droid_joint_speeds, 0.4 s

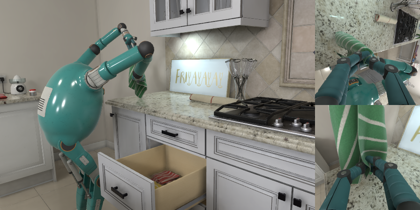R joints 141 78 -124 137 -32 -23 -133, 475 -16 1074, 52 82 -25, 85 -53 1, 0, tips 0 -3 145, 12 3 147, -12 3 146. L joints 139 61 -69 76 -49 86 -31, 496 39 1288, 11 -59 -80, -3 -81 59, 0, tips 0 0 143, 12 -3 145, -12 -7 145. Torso joints 421. Base. Camera -569 -1666 1242, 58 79 -19, 80 -60 -3

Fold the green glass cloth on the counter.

[0.04, 0.07, -0.01, -0.03, -0.02, 0.15, 0.00, 1.00, 0.000, 0.000, 0.000, 0.000, 0.000, 0.000, 0.000, 0.000, 0.000, 0.00, -0.02, 0.01, -0.01, -0.03, 0.01, -0.07, 1.00, 0.000, 0.000, 0.000, 0.000, 0.000, 0.000, 0.000, 0.000, 0.000, 0.000, 0.000, 0.000, 0.000]
